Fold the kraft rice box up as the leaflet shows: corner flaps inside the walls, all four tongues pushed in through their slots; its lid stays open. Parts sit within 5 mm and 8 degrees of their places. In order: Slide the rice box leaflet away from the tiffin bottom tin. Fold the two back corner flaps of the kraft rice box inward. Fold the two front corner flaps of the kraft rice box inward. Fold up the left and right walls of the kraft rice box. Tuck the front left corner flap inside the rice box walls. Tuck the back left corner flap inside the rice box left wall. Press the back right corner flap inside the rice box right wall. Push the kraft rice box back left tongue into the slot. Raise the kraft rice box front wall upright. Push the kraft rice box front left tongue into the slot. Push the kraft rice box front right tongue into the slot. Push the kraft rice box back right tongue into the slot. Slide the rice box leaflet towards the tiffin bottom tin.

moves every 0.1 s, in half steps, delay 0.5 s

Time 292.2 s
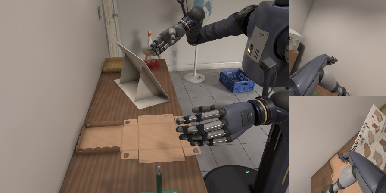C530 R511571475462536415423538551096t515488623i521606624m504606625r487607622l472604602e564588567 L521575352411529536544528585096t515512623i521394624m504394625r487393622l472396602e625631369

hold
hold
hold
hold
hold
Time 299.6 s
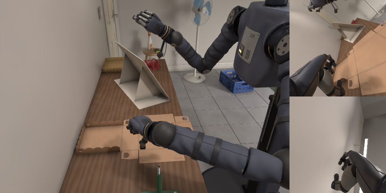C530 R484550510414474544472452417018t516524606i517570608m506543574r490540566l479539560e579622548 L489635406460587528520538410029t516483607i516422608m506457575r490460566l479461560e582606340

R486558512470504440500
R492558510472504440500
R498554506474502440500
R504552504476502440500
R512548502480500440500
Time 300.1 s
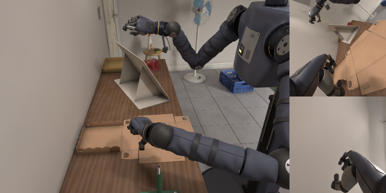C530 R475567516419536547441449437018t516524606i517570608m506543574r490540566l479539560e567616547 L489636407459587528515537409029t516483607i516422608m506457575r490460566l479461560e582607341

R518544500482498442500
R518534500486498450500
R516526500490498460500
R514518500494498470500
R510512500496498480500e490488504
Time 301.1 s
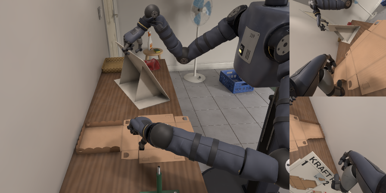C530 R482593517491597523415504448018t516524606i517570608m506543574r490540566l479539560e550604541 L489636407459587528516537409029t516483607i516422608m506457575r490460566l479461560e582607341

hold
R504510504510502486500t501505501i501495500e494478518
R508520510518504472500e486456532
R506524514520506470500t501504500i501495500e484456526
R504524512518506472500i500495500e484466512
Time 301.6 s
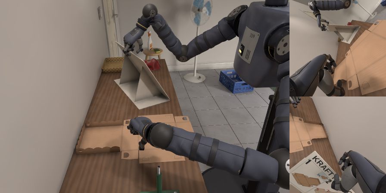C530 R482593517495598522415507447018t516524606i517570608m506543574r490540566l479539560e550603543 L489636407459587528516537409029t516483607i516422608m506457575r490460566l479461560e582607341

R504516506512506480500t500501500i500495500e488476506
R502508502506504490500t500501500i500495500e494484508
R502502502t500503500i501495500
Rt500504500i501495500
Rt500504500i501495500
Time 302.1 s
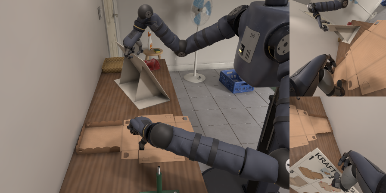C530 R484598519514593533417530453011t517528607i518565608m506543574r490540566l479539560e547594548 L489636407459587528516537409029t516483607i516422608m506457575r490460566l479461560e582607341

Rt500504500i500495500
Rt500503500i500495500
Rt500503500i500495500
Rt500503499
Rt500499499i500499499
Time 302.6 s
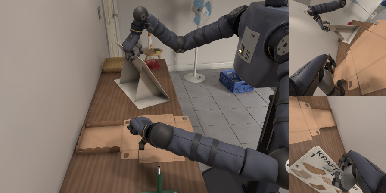C530 R485599520521590537418537456004t517532607i519558608m506543574r490540566l479539560e546592549 L489636407459587528516537409029t516483607i516422608m506457575r490460566l479461560e582607341

Rt501505496i502494495m500500499r500500499l500500499
Rt502514492i503487490m500500497r500500497l500500497
Rt503521486i504481484l501500497
Ri503482485m500500497r500500497
Rt503521486i504480484m500500497r500500497l501501497
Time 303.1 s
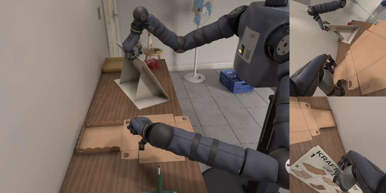C530 R485599520521590537418537456000t517536607i519552609m506543574r490540566l479539560e546592549 L489636407459587528516537409029t516483607i516422608m506457575r490460566l479461560e582607341

R500494504m500500497
R498488510496500500500t503521486m500500497r500500497e500484516
R494480516494502500500m500500497r500501497l500500498e500472524
R488478518494504500500e498468522
R474482512494508500500m500500497r500501498l500500498e492466514
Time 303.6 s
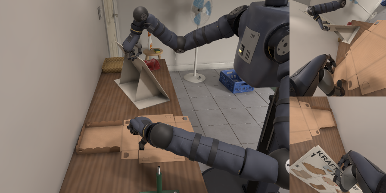C530 R485599520521590537418537456000t517537606i520551608m506543570r490540562l479539556e546592549 L489636407459587528516537409029t516483607i516422608m506457575r490460566l479461560e582607341

R460488506496514500500e486464504
R444492502498520502500m500501498r500501498l500501498e478460492
R432496503498522502500e470462474
R424498507500526502500e466464460
R422498511500528502500t504522485m500501499r499501499l500501499
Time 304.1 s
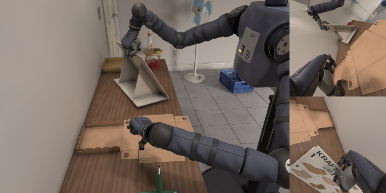C530 R482595523523592532417536458000t517537606i519550608m507544566r490541558l479540553e545585553 L489636407459587528516537409029t516483607i516422608m506457575r490460566l479461560e582607341

R426498513500526502500
R430498515500524502500
R440502512502520502500
R454506506504516500500
R468512498506510500500
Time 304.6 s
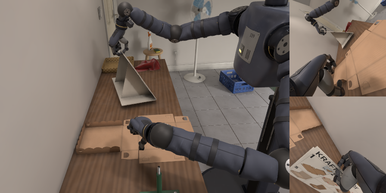C530 R463594525530592525409536477000t517537606i519550608m507545564r490542556l478541551e537574545 L488636407459587528516537409029t516483607i516422608m506457575r490460566l479461560e582607341

R478516492508504500500
R486516490506502500500
R492512490504500500500
hold
R500500500
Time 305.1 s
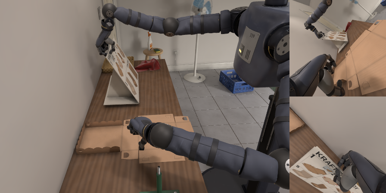C530 R449596527535591521407537494000t517537606i519551608m507545563r490542556l478542550e530562531 L488636407459587528516537409029t516483607i516422608m506457575r490460566l479461560e582607341

hold
hold
R500500500t502512493i502489492
R500500498500500502500t500500499i500499500
Rt500498500i500501500
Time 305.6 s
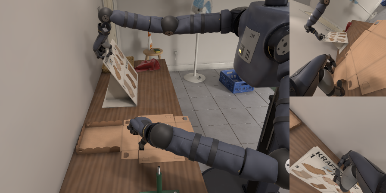C530 R447599526536590524407538497000t517537606i519551608m507545563r490542556l478542550e529561526 L488636407459587528516537409029t516483607i516422608m506457575r490460566l479461560e582607341

R500496500500498502500t500497500i500503501
R500494500500498504500t500496500i500504500
R500494500498498508500t500493500i499511499m500499503r500499502l500499501
R496490498496498516500t499486500i497517499m500498507r500498506l501498505
R494482496496496526500t498483503i497522499m500498507r500499505l500499504
R492478494496494530500t498489500m500499507l501498504
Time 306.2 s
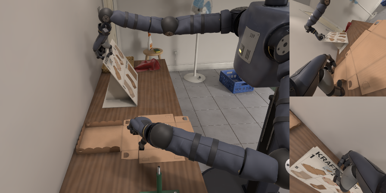C530 R447599525535591524407537497000t517536606i519551609m507545563r490542556l478542550e529562527 L488636407459587528516537409029t516483607i516422608m506457575r490460566l479461560e582607341

R492476494496492532500t499494500m500500505r500500502l501499504
R492476492496492534500t500499499r500500502l501499504
R498476490494490530500r500500502
R528480470496478514500r500500502l500500502
R562484446498462498500r500500502
